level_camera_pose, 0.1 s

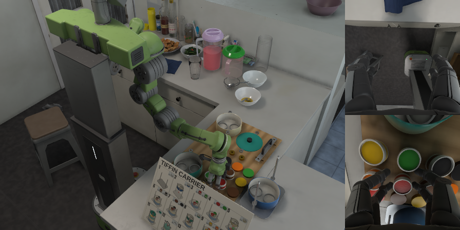R 149 1215 921, 0 100 0, 45 0 89, 51, tips 19 -33 147, 18 34 146, -18 29 149, -18 -30 149. L -244 1102 1765, 0 100 0, 77 0 -64, 126, tips 18 74 147, 18 -74 147, -18 -74 147, -18 74 147. Base. Camera 1253, -3 66 75, 100 5 0
R537804480500600500545500589051t500500500i500500500m500500500r500500500 L439775691500600500577500436126t500500500i500500500m500500500r500500500 B500500500

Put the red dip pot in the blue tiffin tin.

R537803480500600500545500589052m500496500r500504500
